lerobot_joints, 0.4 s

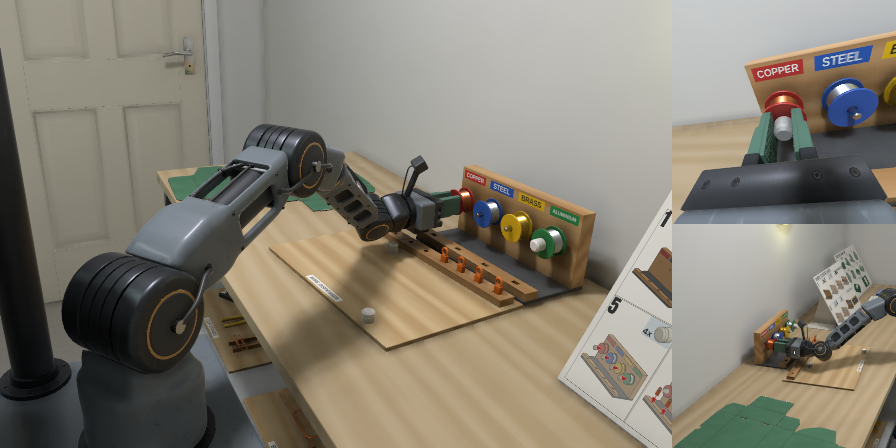R joints -35 65 64 -134 49 -35, 726 344 890, 100 4 1, 4 -100 0, 21. Torso joints 402. Base. Camera -4 -639 1314, 40 84 -37, 90 -43 2
{"j1.pos": -35.2, "j2.pos": 64.5, "j3.pos": 63.7, "j4.pos": -134.0, "j5.pos": 49.1, "j6.pos": -34.6, "grip.pos": 22, "t1.pos": 402.1, "forward.pos": 0.0, "left.pos": 0.0, "turn_left.pos": 0.0}

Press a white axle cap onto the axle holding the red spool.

{"j1.pos": -34.9, "j2.pos": 65.4, "j3.pos": 61.7, "j4.pos": -133.3, "j5.pos": 48.2, "j6.pos": -35.7, "grip.pos": 0, "t1.pos": 402.2, "forward.pos": -0.3, "left.pos": 0.0, "turn_left.pos": 0.0}
